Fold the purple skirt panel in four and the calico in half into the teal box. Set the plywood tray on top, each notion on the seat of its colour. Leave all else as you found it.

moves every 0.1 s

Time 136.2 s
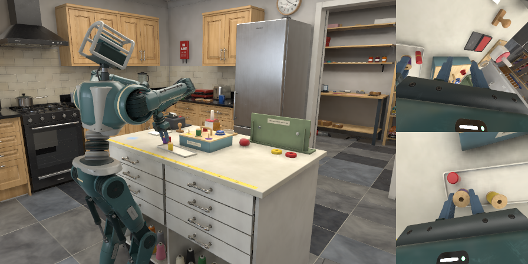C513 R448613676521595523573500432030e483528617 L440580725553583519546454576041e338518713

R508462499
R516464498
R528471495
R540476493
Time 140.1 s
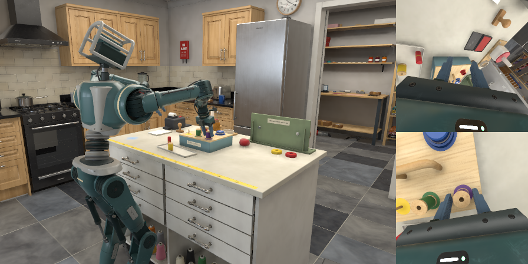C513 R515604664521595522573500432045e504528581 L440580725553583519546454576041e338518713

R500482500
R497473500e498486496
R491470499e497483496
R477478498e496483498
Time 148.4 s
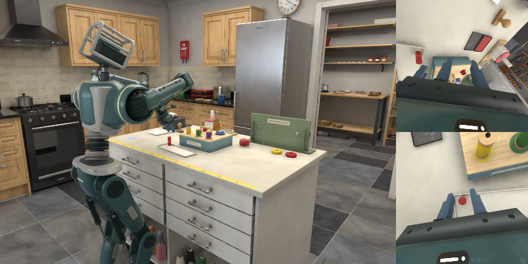C513 R456604687534587536573500432036e481521616 L440580725553583519546454576041e338518713

R489509497502500499500
hold
hold
hold
R500511500
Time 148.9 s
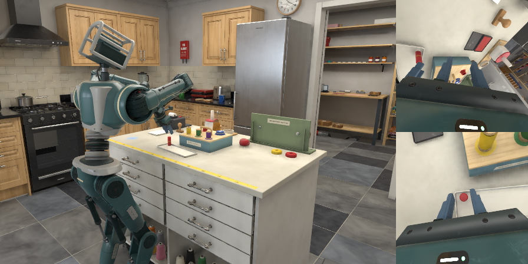C513 R454605686534586537573500432036e480522618 L440580725553583519546454576041e338518713

R500522500
R500528499
R500525500
R500517499
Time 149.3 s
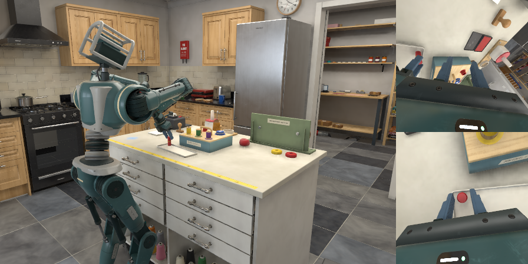C513 R454615686534587537573500432036e479528620 L440580725553583519546454576041e338518713

R500508500
R500502500
hold
R500500500500500500479
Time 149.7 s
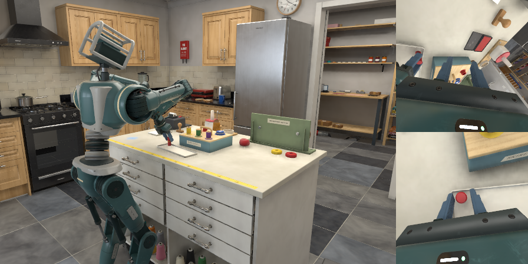C513 R454617686534586537573500432036e479530620 L440580725553583519546454576041e338518713

R500500500
hold
hold
hold
hold
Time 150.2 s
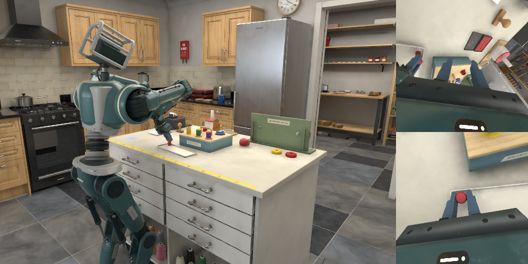C513 R454617686534586537573500432021e479530620 L440580725553583519546454576041e338518713

R500497500500500500492
R502483501e500487497
R506466503e502476492
R515456508500499500500
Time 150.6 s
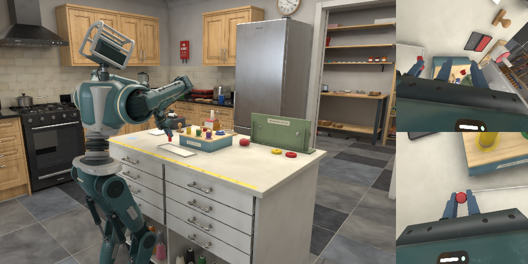C513 R456608687534586537573500432020e479525619 L440580725553583519546454576041e338518713

R523455512499498500500
R531456516500497500500
R534459517500497500500
R538464519500497500500
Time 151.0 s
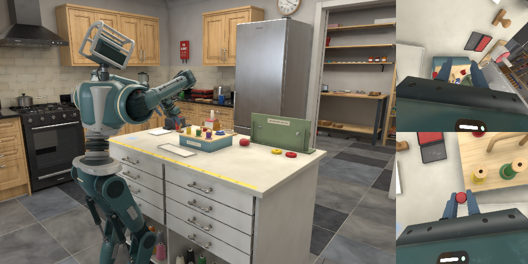C513 R468590693532587538576500435020e484517612 L440580725553583519546454576041e338518713

R540471521500497500500
R545483523500496499500
R548494524500496499500
R550504525500496499500
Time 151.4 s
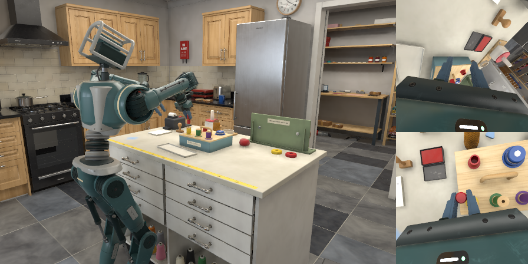C513 R487584703530587539579500439021e487520610 L440580725553583519546454576041e338518713

R549509525500496500500
R548512525501495500500
R546513524501495499500
R538512519
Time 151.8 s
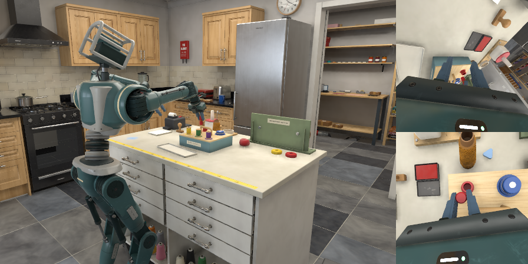C513 R507589713527587541583500444021e485531615 L440580725553583519546454576041e338518713

R526509514500498499500
R512504508
R503501503
hold
hold
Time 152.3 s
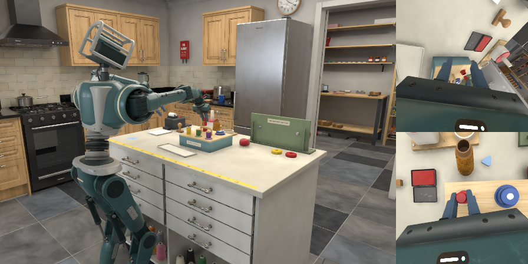C513 R512590716527587542584500445021e481537620 L440580725553583519546454576041e338518713

R499503501
R498506501
R498509501
R499510501
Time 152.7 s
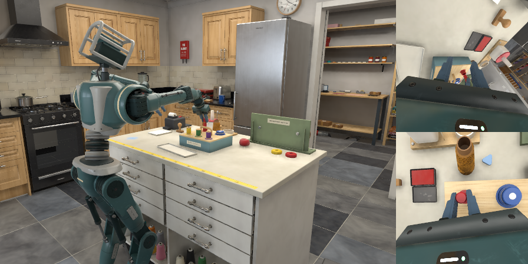C513 R512592716528587542584500445021e481538620 L440580725553583519546454576041e338518713

R500512500
R500513500
R499509500
R500503500
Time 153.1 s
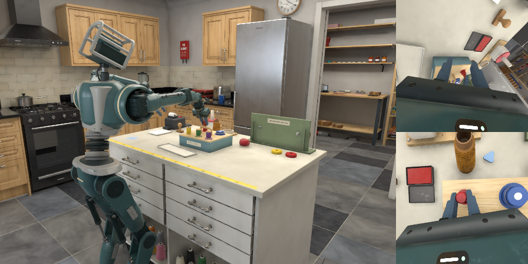C513 R512597716528587542584500445020e480541621 L440580725553583519546454576041e338518713

hold
hold
R500504500
R500509500
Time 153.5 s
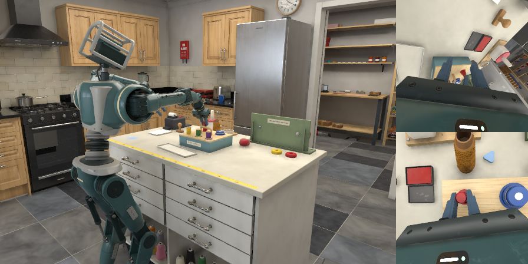C513 R512598716527587542584500445021e480541621 L440580725553583519546454576041e338518713

R500509500
R500506500500500500515
hold
hold
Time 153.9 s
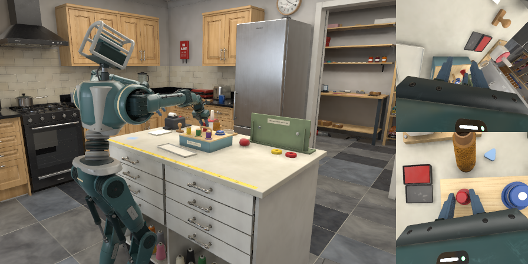C513 R512600716528587542584500445035e480542621 L440580725553583519546454576041e338518713

R500500501
R500498500
R500492500
R500483500
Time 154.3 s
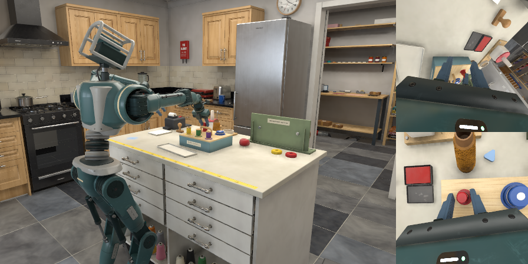C513 R512598716528586542584500445036e480542621 L440580725553583519546454576041e338518713

R499474498
R498469494499500501500
R495469484497502503500
R491473474495504504500
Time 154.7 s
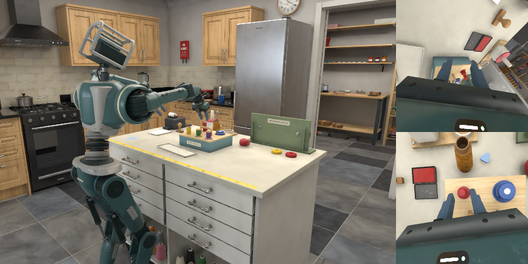C513 R510586712526588539583500444036e483534618 L440580725553583519546454576041e338518713

R487477464493505506500e518471476
R485480458491505507500e517473473
R484481454490505507500e515474473
R483481454490506508500
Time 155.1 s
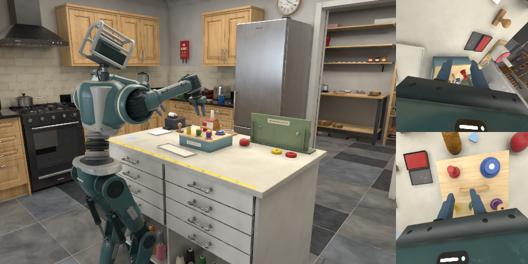C513 R504577694520594527579500438036e490523607 L440580725553583519546454576041e338518713

R483480454491506508500
R483481456491506507500
R487485464492505506500
R490489475494503505500
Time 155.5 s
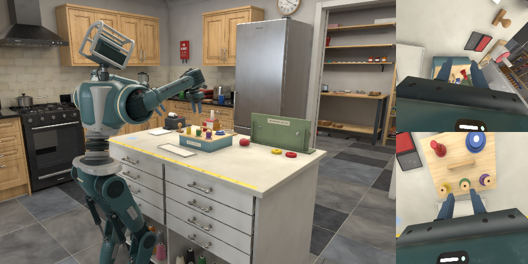C513 R498570678513598515574500432036e495515596 L440580725553583519546454576041e338518713

R495495487
hold
hold
hold
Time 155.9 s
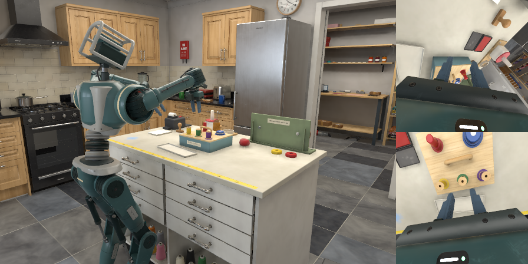C513 R497569676512598513573500432036e495514594 L440580725553583519546454576041e338518713

hold
hold
hold
hold
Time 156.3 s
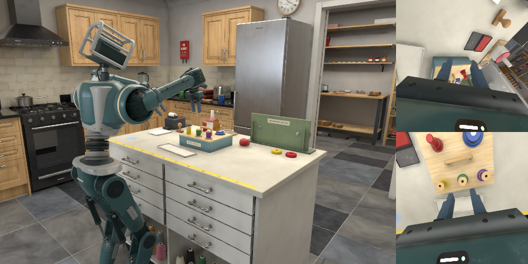C513 R497569676512598513573500432036e495514594 L440580725553583519546454576041e338518713

hold
hold
hold
hold
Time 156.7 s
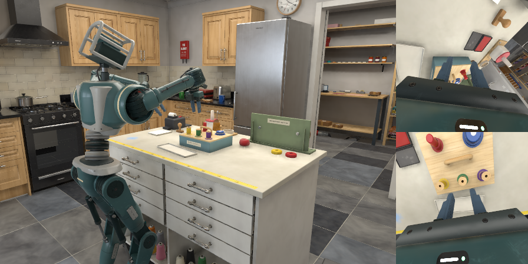C513 R497569676512598513573500432036e495514594 L440580725553583519546454576041e338518713

done
